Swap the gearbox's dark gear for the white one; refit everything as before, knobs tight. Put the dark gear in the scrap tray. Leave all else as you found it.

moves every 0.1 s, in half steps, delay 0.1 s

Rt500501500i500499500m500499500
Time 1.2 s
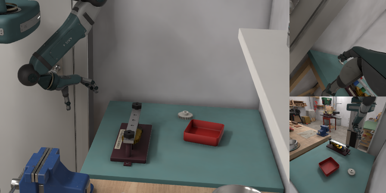C522 R446669663539588528577453542096t515488623i521606624m504606625e458573666

R506498490499506503500t500512501i500488501m500488500
R516494475500514507500t500512501i500486501
R528488461501524513500t500514500i500487500m500488500
R538484450502530515500t500512500i500489500m500488500
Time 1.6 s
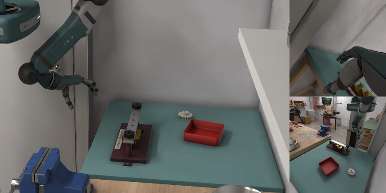C522 R448668660537589525582456537080t515499624i521593625m504595625e460571663

R546482444501534518500t500512500i500489500m500488500
R549482442501534518500t500507500i500495500m500494500
R550480439503534517500t500504500i500497500m500495500
R551480436505534516500t500504500i500497500m500498500
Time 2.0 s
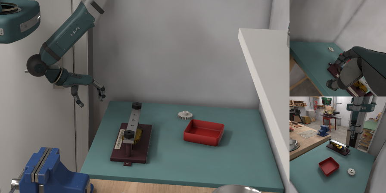C522 R457665648531593518593467515056t515512624i521582625m504584625e468559649

R552480433506534518500t501515499i500490499m500495499
R553478432506534518500t500507500i500495500m500497500
R551478429506534518500t500496500i500503500m500499500
R549480425507534517500m500501500
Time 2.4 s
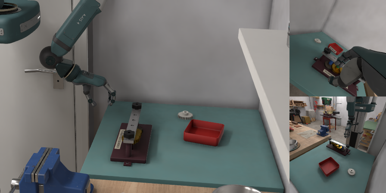C522 R468660635523596516597478490041t516521624i521575625m504579625e471542631

R549480421509534516500m500501500
R549482416509534516500i500501500
R550484414509534516500
R549486409509534516500
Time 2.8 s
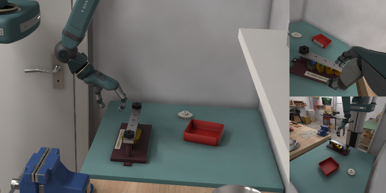C522 R478657619516597517593491465052t515513624i521580625m504580625e468526615

R547488406509534516500
R548492403511534515500
R543498411510530513500
R535502424509524511500
